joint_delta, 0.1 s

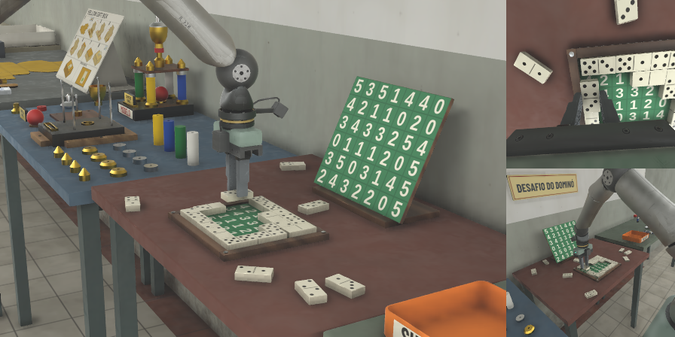R joints 4 46 -8 90 8 44 -15, 608 -91 50, 0 0 -100, 0 -100 0, 27. Torso joints 502. Base. Camera -4 -1276 475, 46 84 -28, 88 -48 0

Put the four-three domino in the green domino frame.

R501506501498500496499473
